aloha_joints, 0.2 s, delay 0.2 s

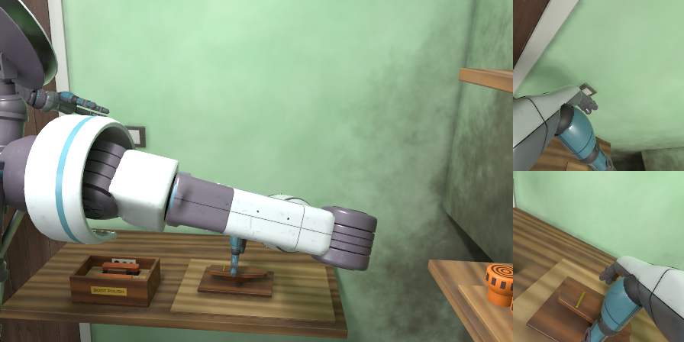R joints 53 75 -58 116 47 -41 47, 611 -352 106, 2 14 -99, 99 13 4, 119, tips 22 -15 151, 30 131 153, 6 132 153. L joints 59 39 -10 117 70 -72 97, 708 157 558, 15 -97 -20, -92 -21 34, 119, tips 21 13 152, 30 -130 154, 6 -130 154. Torso joints 518. Camera -679 -621 811, 94 15 -29, 17 -98 3
[1.028, 0.689, -0.171, 2.045, 1.230, -1.259, 1.688, 1.00, 0.021, 0.013, 0.152, 0.030, -0.130, 0.154, 0.006, -0.130, 0.154, 0.924, 1.312, -1.019, 2.027, 0.819, -0.710, 0.826, 1.00, 0.022, -0.015, 0.151, 0.030, 0.131, 0.153, 0.006, 0.132, 0.153, 0.518]

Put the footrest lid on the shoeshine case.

[1.028, 0.689, -0.171, 2.044, 1.230, -1.259, 1.687, 1.00, 0.021, 0.013, 0.152, 0.030, -0.130, 0.154, 0.006, -0.130, 0.154, 0.921, 1.307, -1.016, 2.009, 0.824, -0.718, 0.843, 1.00, 0.022, -0.016, 0.151, 0.030, 0.132, 0.153, 0.006, 0.132, 0.154, 0.518]
